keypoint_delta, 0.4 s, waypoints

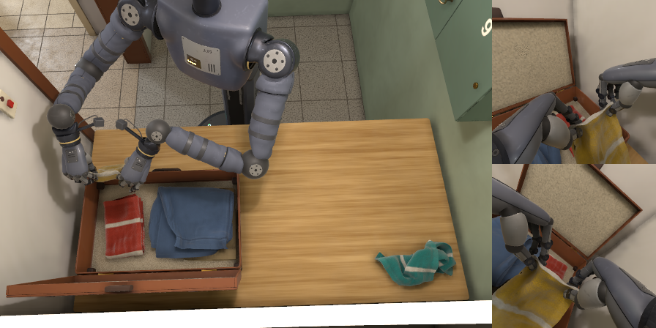R -518 1155 398, 5 99 -9, 12 -9 -99, 2, tips 20 36 126, 22 54 127, 9 54 126, -13 47 122, -28 49 109. L -425 1156 397, -57 82 4, 21 10 97, 3, tips 15 -34 124, 22 -51 126, 8 -53 126, -12 -44 119, -28 -83 110. Base. Camera 1402, -2 94 35, 100 2 0

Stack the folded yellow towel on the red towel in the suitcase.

R505590362498499510499502519t502548471i496469484m496486492r500500500l500500500 L504590372499500501502503509t506456474i495528485m497515492r501500500 B500500500
